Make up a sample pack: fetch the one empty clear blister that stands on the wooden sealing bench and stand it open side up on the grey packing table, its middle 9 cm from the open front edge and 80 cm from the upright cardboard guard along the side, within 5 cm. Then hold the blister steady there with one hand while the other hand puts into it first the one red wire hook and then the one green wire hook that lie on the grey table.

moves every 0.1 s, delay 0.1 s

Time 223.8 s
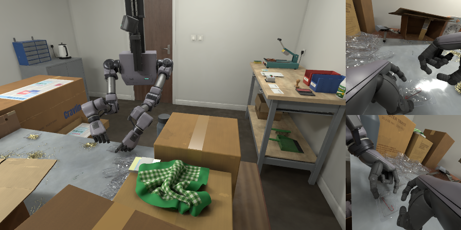C526 R405659491521598502547492412004t515533608i522560610m505544574r489540566l473538559e387643585 L423668489438577518517491598030t515483625i523420626m505456566r488459559l473461553e463630586

R500499498498483507500
R500499498497483507500
R501500498497483507500
R501500498498484507500
R500499498498484507500
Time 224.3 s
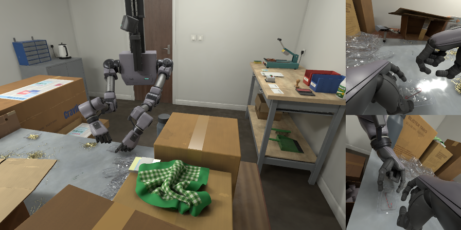C526 R404659490508600502572496431004t515533608i522560610m505544574r489540566l473538559e386637579 L423668489438577518517491598030t515483625i523420626m505456566r488459559l473461553e463630586

R500499498498485506500
R500500500499490504500
hold
hold
R501500500
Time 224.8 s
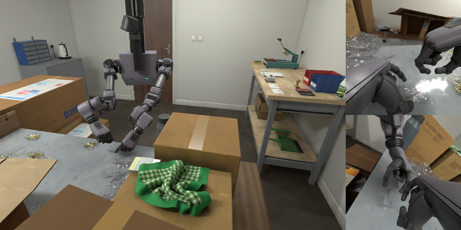C526 R404659489500600500583500444004t515533608i522560610m505544574r489540566l473538559e387634577 L423668489438577518517491598030t515483625i523420626m505456566r488459559l473461553e463630586

hold
L501502501
L503502502 B501500499
L505502504500499500500 B503499497
L508502505 B505498495
